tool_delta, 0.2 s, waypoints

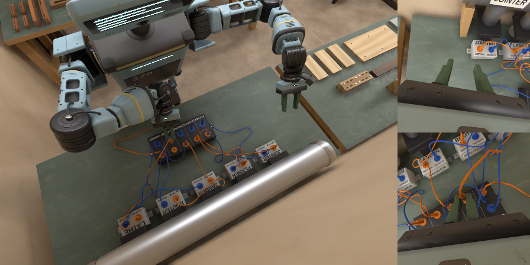R -106 781 298, 13 79 -60, -98 1 -20, 11. L 408 736 429, 18 79 -59, -96 0 -28, 44. Base. Camera 935, 2 92 39, 100 -2 0

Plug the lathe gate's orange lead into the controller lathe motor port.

R466498555500500500489 L500500500 B500500500
